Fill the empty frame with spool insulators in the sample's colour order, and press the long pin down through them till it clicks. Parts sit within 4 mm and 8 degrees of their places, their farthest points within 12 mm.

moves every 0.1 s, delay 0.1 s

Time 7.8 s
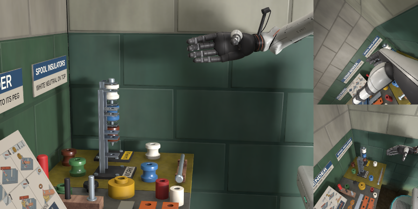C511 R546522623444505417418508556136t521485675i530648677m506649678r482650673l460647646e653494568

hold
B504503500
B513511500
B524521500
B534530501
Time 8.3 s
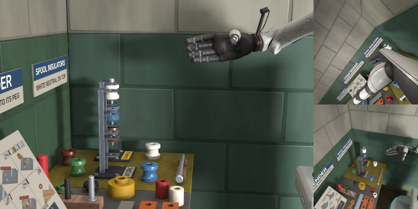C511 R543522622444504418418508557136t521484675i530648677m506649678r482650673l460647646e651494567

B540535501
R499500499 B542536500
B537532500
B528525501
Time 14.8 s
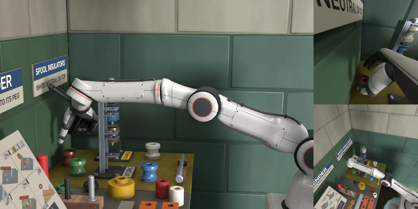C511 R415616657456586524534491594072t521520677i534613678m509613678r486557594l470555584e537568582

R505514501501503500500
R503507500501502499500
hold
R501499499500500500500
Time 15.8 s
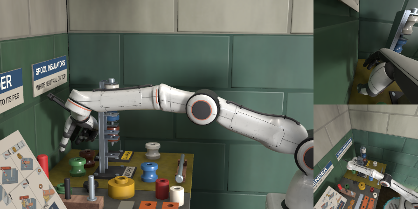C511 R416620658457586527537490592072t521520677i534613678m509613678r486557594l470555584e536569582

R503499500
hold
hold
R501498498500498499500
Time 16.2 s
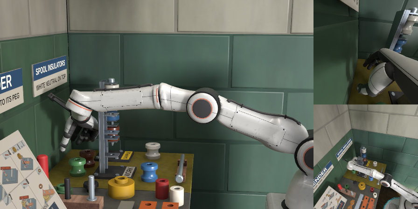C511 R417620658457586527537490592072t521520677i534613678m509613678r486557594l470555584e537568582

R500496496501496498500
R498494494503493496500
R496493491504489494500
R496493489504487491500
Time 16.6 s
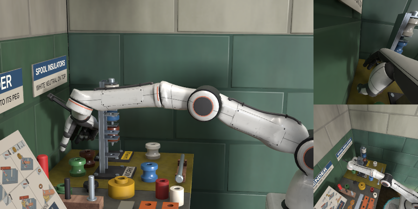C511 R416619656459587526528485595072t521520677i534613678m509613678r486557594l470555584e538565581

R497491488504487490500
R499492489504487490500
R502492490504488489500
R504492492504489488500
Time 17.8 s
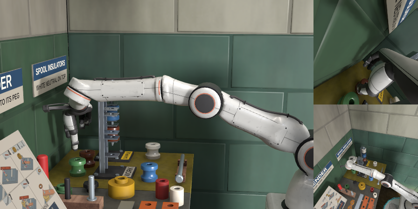C511 R423614649503596528467475591072t521520677i534613678m509613678r486557594l470555584e537566579

R514505506501491484500
R515505508501491486500
R514506508500492488500
R512506508499493491500
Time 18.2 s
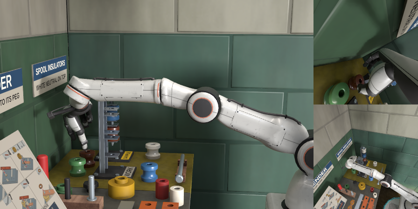C511 R430616652521593530451483585072t521520677i534613678m509613678r486557594l470555584e537566581

R509506505499494493500
R507504503500496495500
R504501501500498498500
R502501501
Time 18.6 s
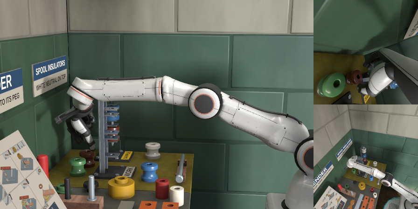C511 R433619654527591531443489581072t521520677i534613678m509613678r486557594l470555584e538564582

hold
R501499500500500500500
hold
hold
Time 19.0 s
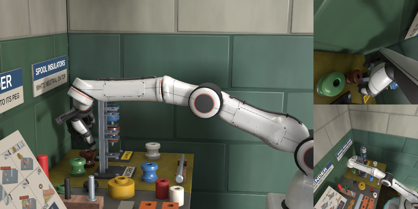C511 R433619654527591531443489581072t521520677i534613678m509613678r486557594l470555584e538565582

R501504500
R501510500
R501517500
R502521500
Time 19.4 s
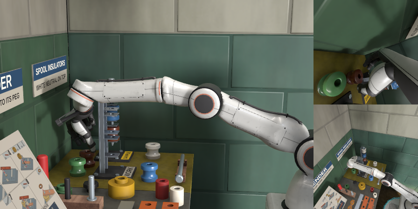C511 R433621654528591531443489581072t521520677i534613678m509613678r486557594l470555584e538565582

R502522500
R501519500t500503500i500497500m500497500
R501513500t500509500i500492500m500492500
R501508500t500512500i500488500m500488500
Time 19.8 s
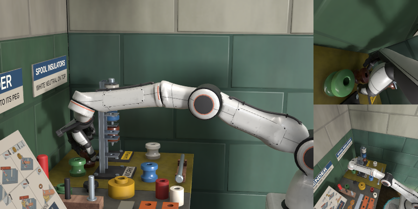C511 R433631654528591531443489581068t522522677i534611678m509611678r486557594l470555584e538566582

R501502500t500502500i500499500m500499500
Rt500509499i500496499m500496499r500500497l500501498
Rt500498500i500496500m500496500r500500499l500501500
Rt500505499i500495499m500495499r500500498l500500499
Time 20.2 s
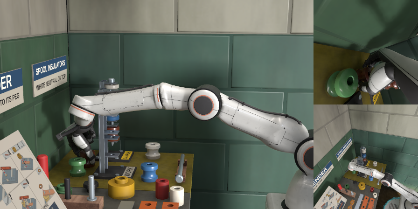C511 R433633654528591531443489581054t522530676i534605678m509605678r486557593l470556584e538566582

Rt501511498i499494499m500494499r500501496l500500497
Rt502522495i499491498m500491497r500500496l501501496
Rm500490497r500500496l501501496
Rt501521495i499490498m500486496r500500496l501501497
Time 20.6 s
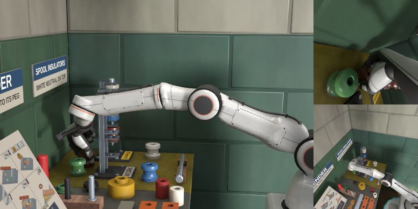C511 R433633654528591531443489581043t522535675i533598677m509601677r486557589l470557580e538566582

Ri499489498r500501496l501501497
Rr500501496l500501497
Rr500501496l500501497
Rt501521495r499501496l500501497
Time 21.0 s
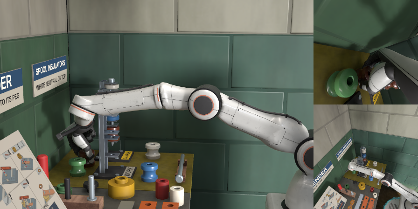C511 R433633654527591531443489581041t522535676i533597677m509598677r486558584l470558576e538566582

hold
R501493499m499490497r499502498l500501498
R501484498
R500470490502499500500
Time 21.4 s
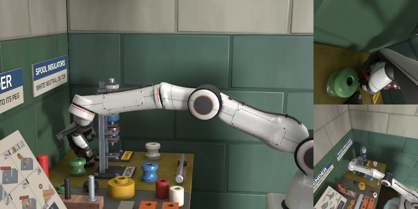C511 R433632654528591531443490581041t522535676i533597677m509597677r486559581l469559573e538566582

R499459480503497500500
R498458467504497500500
R499463459504497500500
R502470451504497500500
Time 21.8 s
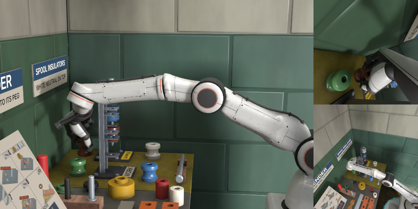C511 R432618646526590535440486579041t522535676i533597677m509597677r485560580l469560573e540559578

R506476448504498500500
R513482447503499500500
R520487451502499499500
R532489457501499499500
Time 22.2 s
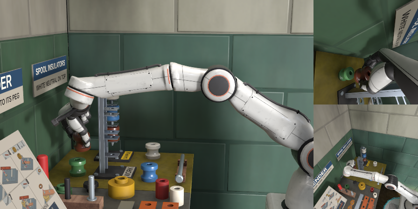C511 R434608625524588542438481576041t522535676i533597677m509597677r485560580l469560573e546547567

R541492463501500500500
R549494472
R553497481500501499500
R556499492
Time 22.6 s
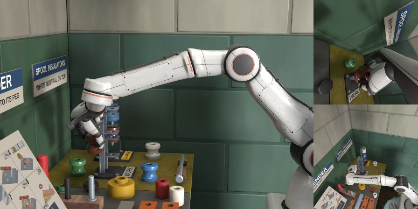C511 R453604607523587544437478574041t522535676i533597677m509597677r485560580l469560573e566527559

R557501500499502499500
R555503511498503500500
R552506522498503500500
R544509533497503499500
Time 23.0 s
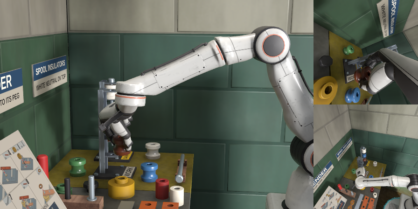C511 R476605608522587544438478576041t522535676i533596677m509597677r485560580l469560573e584517560

R537511541497503498500
R529515546497504498500
R522518548497504499500
R517524547496503499500
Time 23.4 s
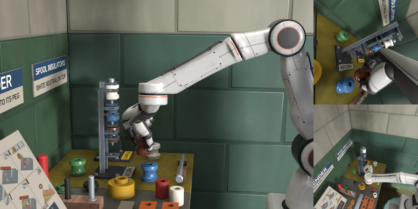C511 R491612626526589538441483579041t522535676i533596677m509597677r485560580l469560573e590515565

R513528543496503499500
R508529534497503500500
R505527526498502500500
R503523516499501500500
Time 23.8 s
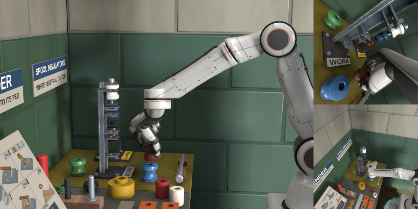C511 R496624642528591531445489583041t522535676i533597677m509597677r485560580l469560573e585517571

R501518508499501500500
R500512502
R501509500t500516496i499492498m500494498r500501499
R501504499t500505499i500497499m500498499
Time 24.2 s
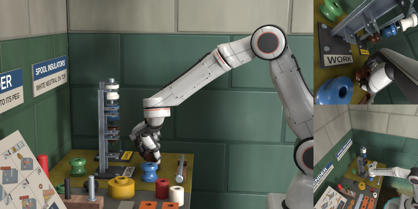C511 R496632646529591530446490583041t522535676i533597677m509597677r485560580l469560573e582519573

R501501499t500499500i500501500m500501500r500499500
R501500500t501499500i500502500m500501500r500499500
Rt501499500i500502500m500501500
Rt500498500i500502500m500502500
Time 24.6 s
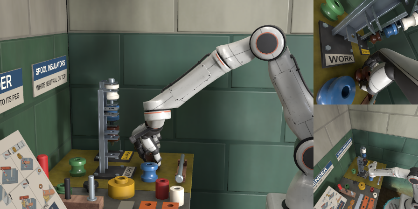C511 R496633645529591530446490583045t522533676i533598677m509599677r486560580l469560573e581519573

Rt500494500i500506500m500506499r500500502l500499502
Rt500492501i500509501m500510500r500500505
Rm500509500r500499505l501497507
Rm500504501r500498509l501499504
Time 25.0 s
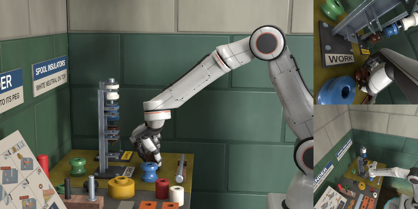C511 R496633645529591530446490583060t522526676i533606678m509608677r486559583l469558575e581519573

Rl501497505
Ri500501500r500499506l501498504
Rm500499500l501498504
Rr500500502
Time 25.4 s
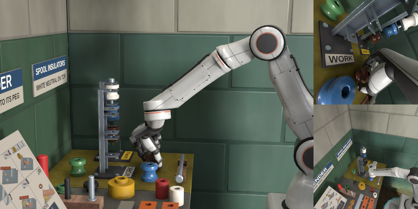C511 R496633645529591530446490583064t522524677i533609678m509610678r486557592l470555582e581519573

Rl500501502
Rr500500501
hold
R501499500500500501500t500497500i500503500m500502500
R501499500500501502500t500496500i500504500m500504500
R502499501499503504500
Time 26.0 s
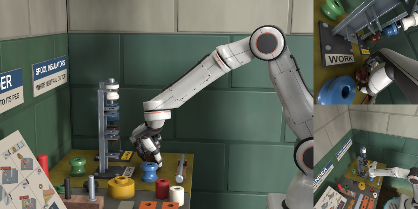C511 R496633645528591530446489583067t522523677i533610678m509610678r486557594l469556584e582519573

R503499501498505508500
R504498501497507510500
R504498501496509512500
R504499502495510514500
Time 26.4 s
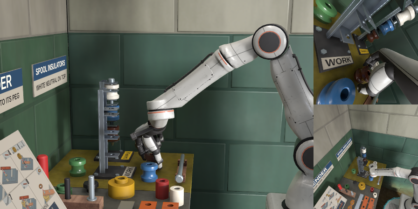C511 R496633646519595525455486588071t522520677i533613678m509613678r486557594l469556584e585518573

R505499502495511514500
R505498501496510514500
R504499501496510514500
R504499501496510514500
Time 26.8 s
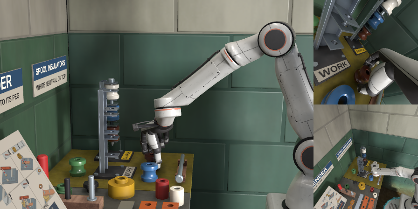C511 R497633646501599517472484595071t522520677i533613678m509613678r486557594l469556584e589516573

R504499501496510514500
R504500500495510514500
R504500500495510514500
R504500500496511514500
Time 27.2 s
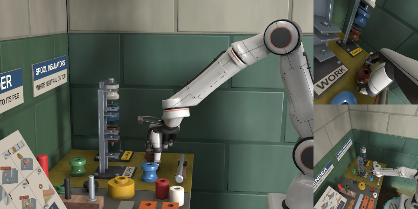C511 R497633646482598511490487599071t522520677i533613678m509613678r486557594l469556584e593515572

R504500500496511513500
R503499500495510513500
R504500500495510513500
R503500500497509512500
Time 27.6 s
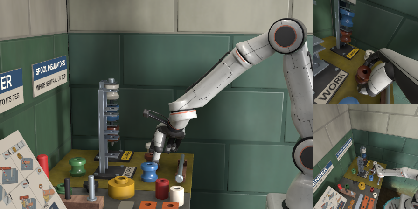C511 R498633646464593509509493599071t522520677i533613678m509613678r486557594l469556584e596514571

R502501500498507509500
R502500500498505507500t500504500i500497500m500497500
R502500500498504505500t500510500i500492500m500492500
R502499500499503504500t500512500i500488500m500488500
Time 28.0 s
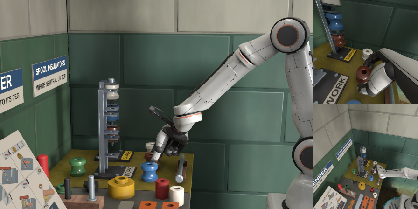C511 R498633646453587510519499598067t522523677i533611678m509611678r486557594l469556584e597513571

Rt500503500i500499500m500499500
Rt500509498i500497499m500496499r500500497l501500498
Rt501519496i499491499m500491498r500500496l501501496
Rt502525494i499486498m500487497r500500496
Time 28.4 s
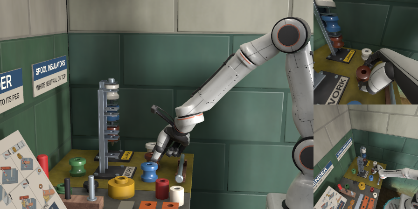C511 R498633646451586511521500598049t521533676i533604677m509603677r486557592l470556583e597513571

Rr500500496l501501496
Rt502521495i499486497m500490497r500500496l501501497
Rr500501496l500501497
Rm499490497r500501496l500501497
